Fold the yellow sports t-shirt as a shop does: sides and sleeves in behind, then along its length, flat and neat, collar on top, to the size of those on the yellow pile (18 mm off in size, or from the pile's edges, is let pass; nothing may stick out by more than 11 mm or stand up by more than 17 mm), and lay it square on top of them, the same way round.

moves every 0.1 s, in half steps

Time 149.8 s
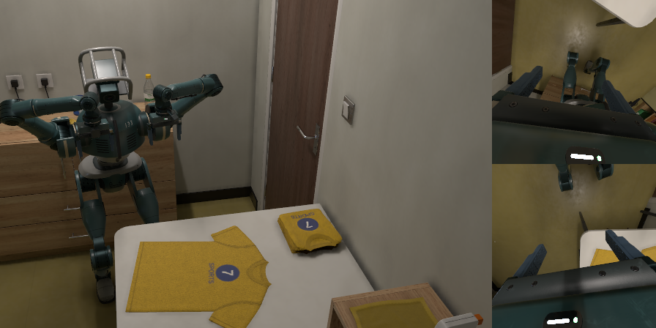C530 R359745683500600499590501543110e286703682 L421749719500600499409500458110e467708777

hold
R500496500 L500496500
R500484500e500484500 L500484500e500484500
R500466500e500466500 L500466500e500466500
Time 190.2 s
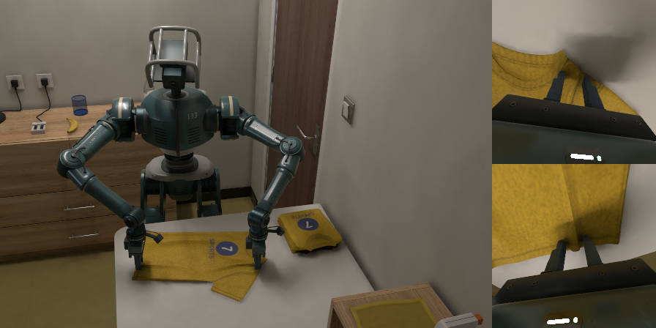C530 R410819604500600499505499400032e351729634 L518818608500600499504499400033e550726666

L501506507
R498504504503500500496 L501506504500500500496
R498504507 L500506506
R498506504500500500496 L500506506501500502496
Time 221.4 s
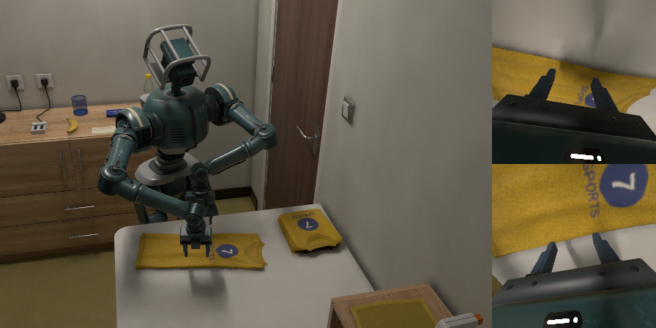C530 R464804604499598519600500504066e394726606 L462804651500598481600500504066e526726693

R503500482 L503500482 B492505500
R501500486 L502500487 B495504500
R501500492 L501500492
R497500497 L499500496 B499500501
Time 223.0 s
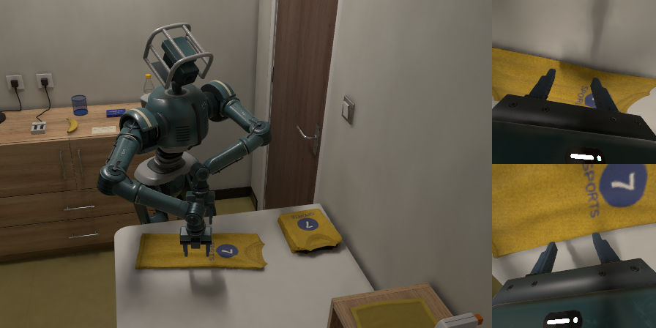C530 R464804604500598518600500504066e394725605 L462804651500598481600500503066e521728702

R489500496 L495500497 B500500506
L497500497
hold
hold
hold
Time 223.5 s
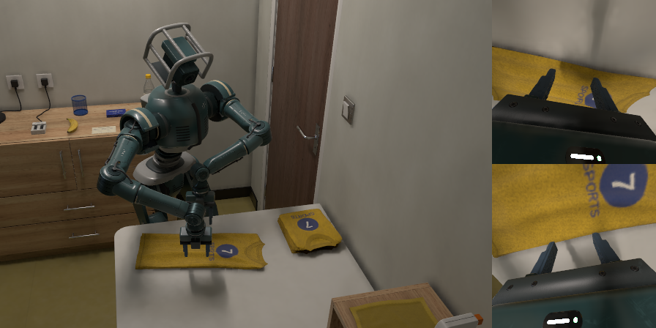C530 R464804604500598519600500504066e394725604 L462804651500598481600500504066e521728703

R500512506 L499512490
R500524513501500502500 L500522479
R500528513503500500500 L501526476499500498500
R501526510503500500500 L500526479497500500500
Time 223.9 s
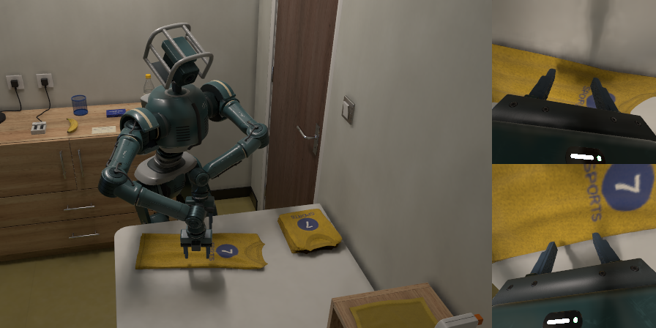C530 R464808606499598520600500504066e395727604 L462808647501598480600500504066e519730701

R499524508 L498524486
R501522507 L499522490
R500520503 L500520494
R500518500 L499518498
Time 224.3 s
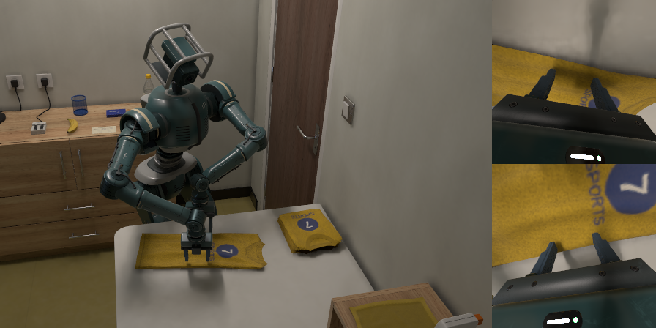C530 R464813607499598520600500504066e396729605 L462813645500598480600500504066e517734701

R500516500 L500516500
R500516500 L501516502
R500516500 L501514502
R500514500 L500512500
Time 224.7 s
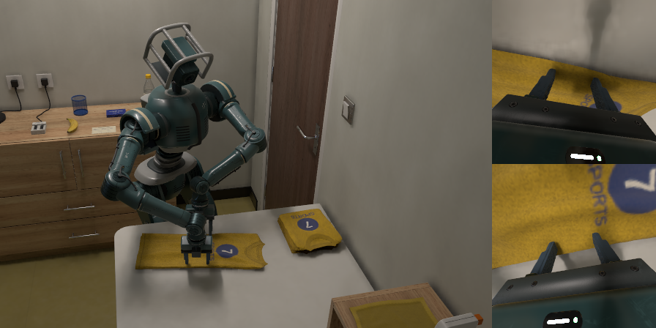C530 R464816607499598520600500504066e397730605 L462816645501598480600500504066e516736701

L500508500
hold
L500500500
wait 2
R500504500 L500504500
R500508500 L500506500499500498500
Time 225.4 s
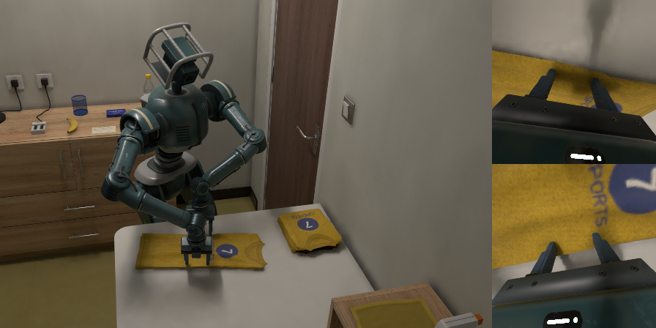C530 R464817607499598520600500504066e397731605 L462817645500598480600500504066e516736701

R500510500501500502500 L500508500
R500508500 L500510500
hold
hold
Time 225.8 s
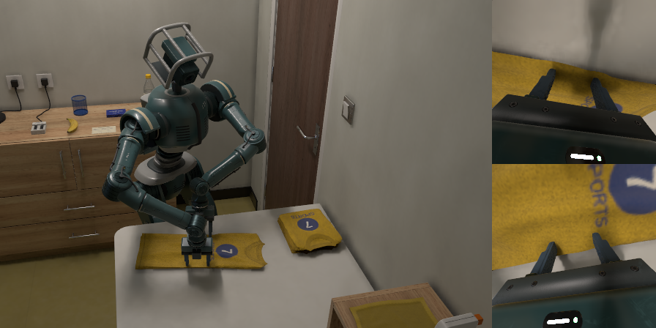C530 R464818607499598520600500504066e398731605 L462817645501598479600500504066e516737701

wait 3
R497506500500500500493 L500508500500500500493
R497506500500500500490 L500508500500500500490
hold
R498504501501500502496 L504506499502498499497
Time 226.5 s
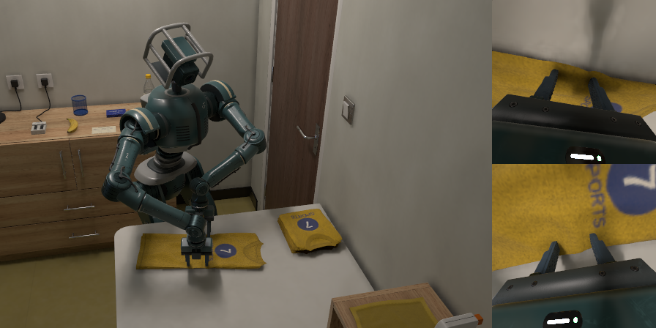C530 R464818607499598520600500504057e397731605 L462817645500598479600501504057e516737701

hold
L503506500500500497500
hold
R500504500500500500493 L503506500502500499493
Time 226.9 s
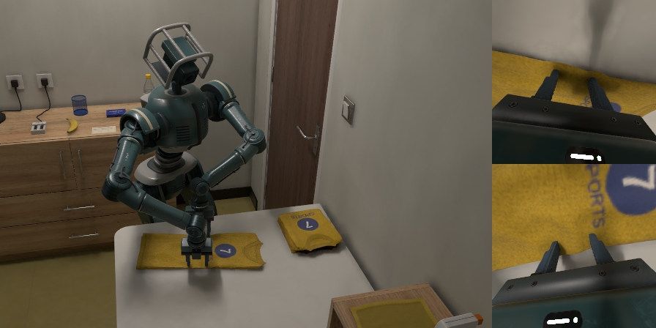C530 R464818607499598520600500504055e397731605 L462817645500598479600500504055e516737701

hold
hold
hold
R498504501501500502495 L503506500499500498494
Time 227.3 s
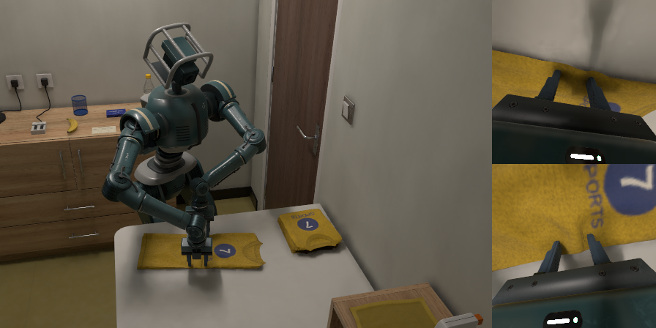C530 R464818607499598520600500505044e397731605 L462817645500598479600501504045e516737701

hold
hold
hold
R497504500500500500493 L503506500502500499493
hold
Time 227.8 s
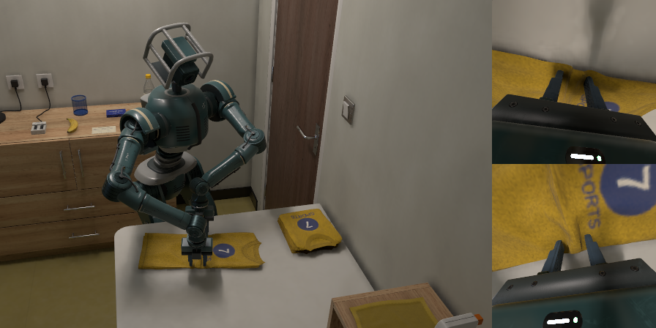C530 R464818607499598520600500505037e397731605 L462817645500598479600501504038e516737701

L503506500
hold
R498504501501500502495 L503506500502500499494
hold
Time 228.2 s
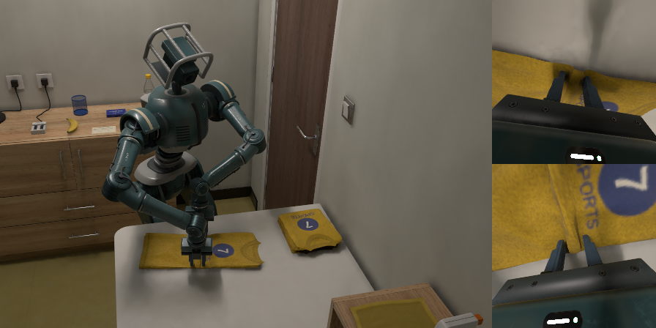C530 R464818607499598521600500505033e397732605 L462817645500598479600500504033e516737701

hold
hold
R497504500500500500493 L503506500499500498493
hold
hold
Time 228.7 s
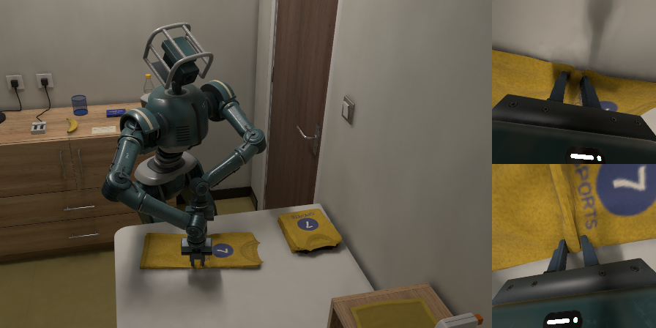C530 R464818607500598521600499505026e397732605 L462817645501598479600500504027e516737701

hold
R498504501501500502495 L503506500502500499494
hold
L503506500
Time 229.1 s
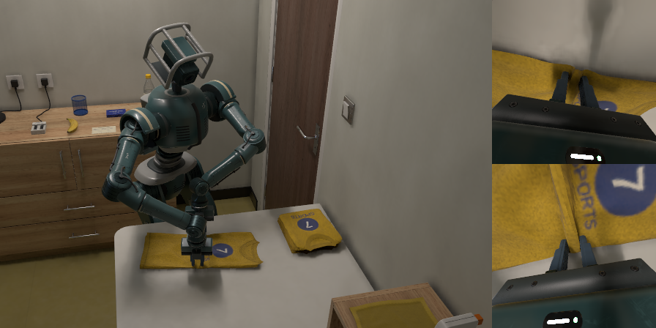C530 R464818607499598521600500505022e397732605 L462817645501598479600500504022e516737701

hold
R498504501500500500493 L503506500500500500493
hold
R497504500
hold
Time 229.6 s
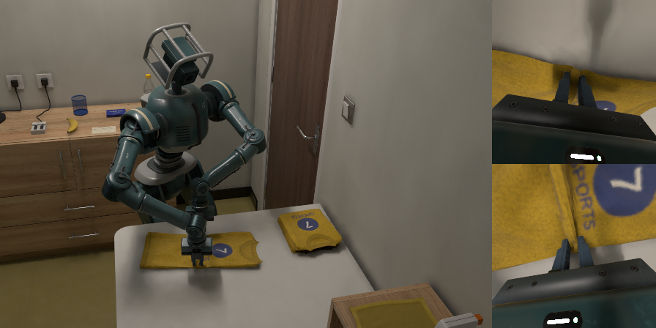C530 R464818607500598521600499505016e397732605 L462817645500598479600500504016e516737701

R497504500501500502494 L503506500502500499494
hold
hold
hold
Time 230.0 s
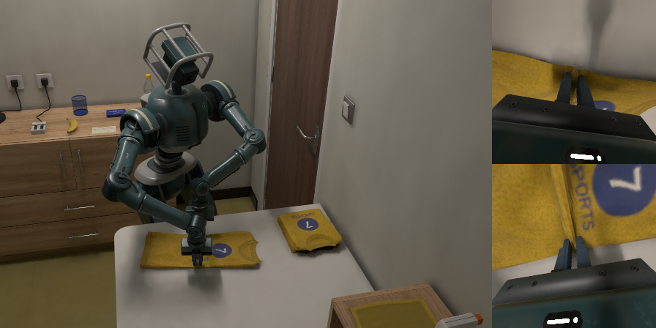C530 R464818607499598521600500505010e397732605 L462817645501598479600500504012e516737701

R500504500500500500497 L501506502500498500495
R500504500500500500497
L501506502500500500500
hold
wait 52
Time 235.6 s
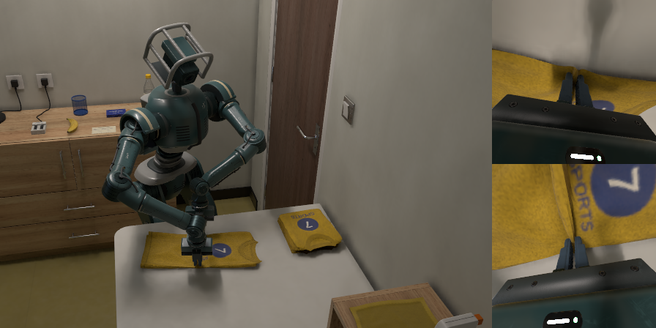C530 R464818607499598521600500505006e397732605 L462817645501598479600500504008e516737701

R497498500 L503500500
R497492500 L503494500
R497488500 L500488500
R500484500 L500482500
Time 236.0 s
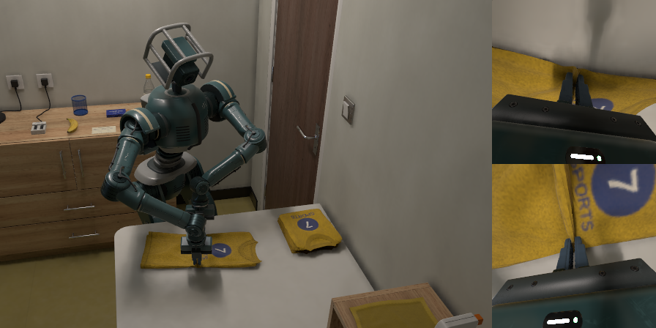C530 R464816607499598521600500505005e397731605 L462815645501598479600500504007e516736701

R500480500498502501495 L500478500
R500478500 L503478500502500499500
R499478498 L500476500
R499478498 L500476500
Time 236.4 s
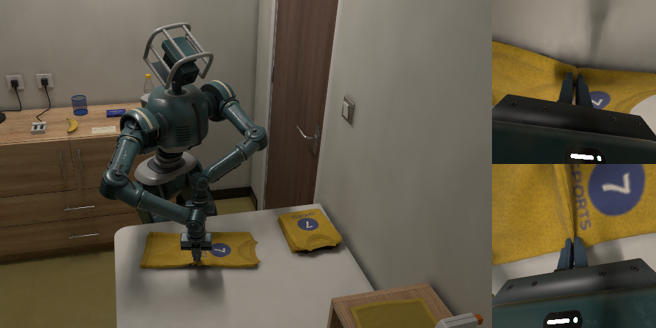C530 R463811607499598520600500504004e395729605 L462810645501598480600500504007e517733701

R500476500 L500474500
R501474502 L500472500
R502470499 L500470500
R500470500 L500468500
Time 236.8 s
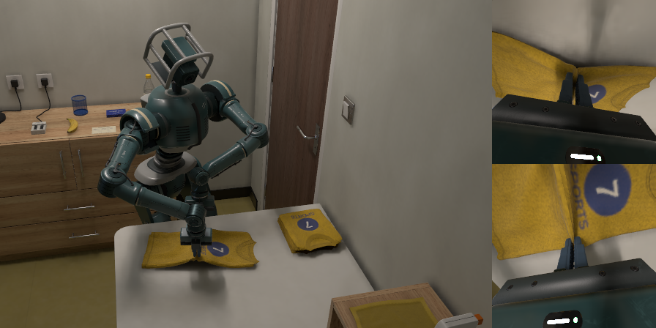C530 R463805607499598520600500504004e394727604 L462804645501598480600500504007e518730701

R500468500 L500466500
R500466500e494482500 L499464498
R500464500e494480500 L500464500
R500462500 L500462500
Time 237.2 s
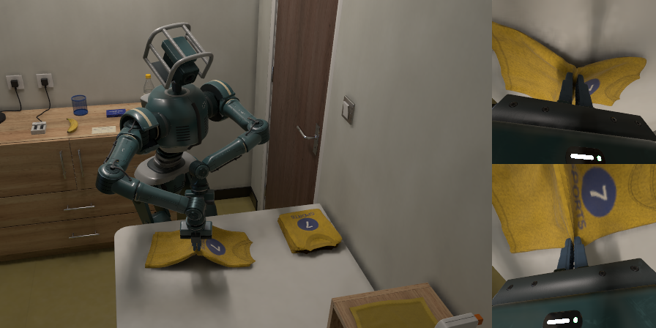C530 R464798607499598520600500504004e393724604 L462797645501598479600499504007e519726701

R500462500 L498460501
R500460500 L500458500
R500456500 L500458500
R500454500 L500456500
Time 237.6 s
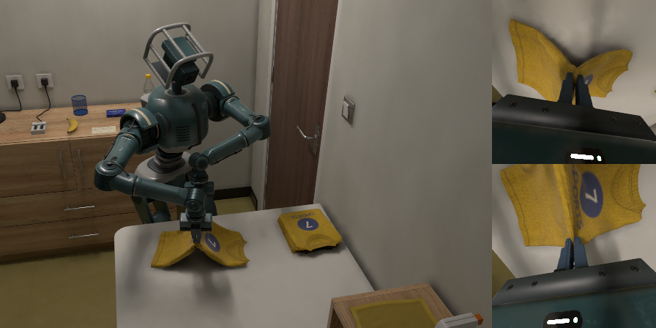C530 R463790607499598520600500504004e391721605 L462789645501598479600500504007e520721702

R500454500 L500452500
R500452500 L499450498
R500450500 L500450500
R500448500 L500448500501498502500
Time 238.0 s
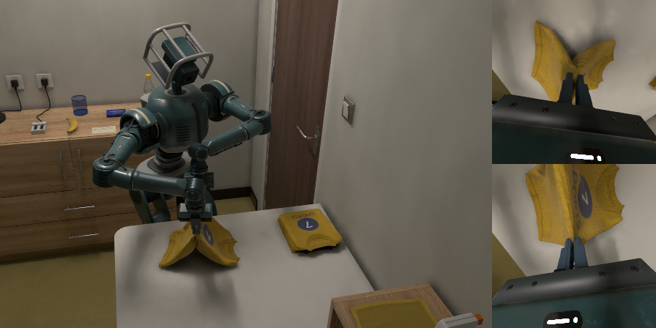C530 R463779607499598520600500504004e390718605 L462777645501598480600499504007e520716702

R500446500 L500446500
R501444502 L499444498500500500500
R501442502503500500500e501478502 L500444500
R502440499e500472503 L500442500
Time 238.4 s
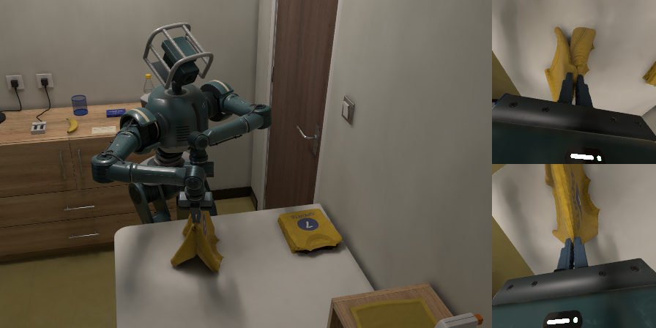C530 R463767607499598521600500504004e390714605 L462765645501598480600500504007e520710703

R502438499 L502438499
R500438500 L500436500
R498436501 L499436498
R500438500 L499440498
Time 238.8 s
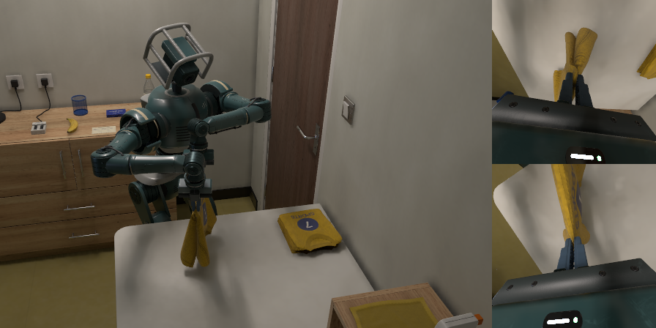C530 R463753607499598521600500504004e390709606 L462751645501598480600500504007e520703704

R500460500 L500460500
hold
hold
hold
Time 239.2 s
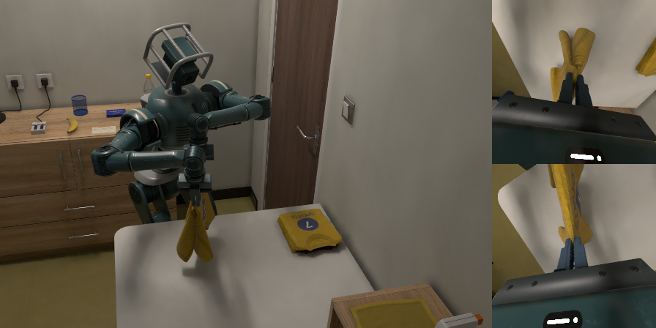C530 R463750607499598521600501504004e391708606 L462748645501598480600500504007e519701704

hold
hold
hold
hold
